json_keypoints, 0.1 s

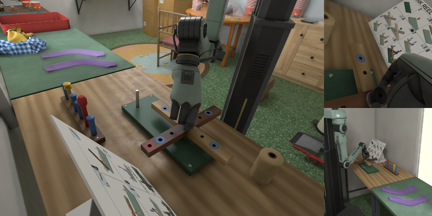R 78 437 88, 3 -1 -100, -23 97 -1, 15, tips 22 33 129, 23 80 131, 8 53 84, -14 50 75. Base. Camera 23 869 448, 23 -77 -59, -94 -32 5
{"arm": {"points": [73.4, 437.6, 207.6, 81.5, 419.8, 87.9, 73.5, 453.6, 87.4], "thumb": [22.1, 32.7, 129.1], "index": [23.0, 79.8, 131.0], "middle": [7.9, 53.4, 83.7], "ring": [-13.5, 50.0, 75.0]}, "base": [0.0, 0.0, 0.000]}

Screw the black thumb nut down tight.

{"arm": {"points": [72.8, 437.7, 207.6, 81.4, 418.2, 88.0, 72.7, 455.4, 87.4], "thumb": [20.1, 30.7, 129.1], "index": [25.0, 82.8, 131.0], "middle": [7.9, 53.4, 83.8], "ring": [-13.5, 50.0, 75.1]}, "base": [0.1, 0.0, 0.000]}
